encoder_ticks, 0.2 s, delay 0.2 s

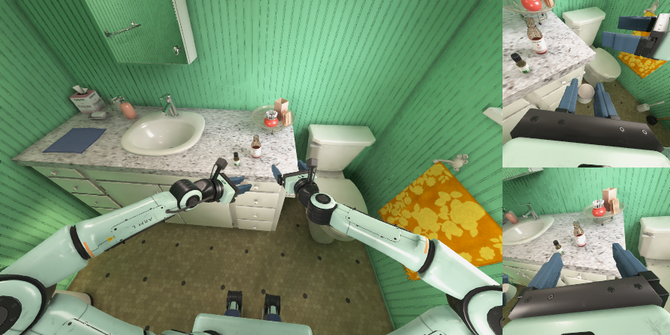R joints 63 29 98 122 48 -36 90, 463 -93 202, 91 30 -30, 31 -95 0, 94. L joints 85 21 112 120 147 -18 -12, 385 63 179, 60 -59 -54, -71 -71 0, 31. Torso joints 263. Camera 33 6 672, 66 6 -75, 8 -100 0
2768,2378,3160,3437,2597,1644,3068,94,3012,2282,3317,3415,3721,1847,1915,31,263

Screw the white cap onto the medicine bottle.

2505,2517,2930,3286,2495,1642,3026,94,3012,2282,3317,3415,3721,1846,1915,22,263
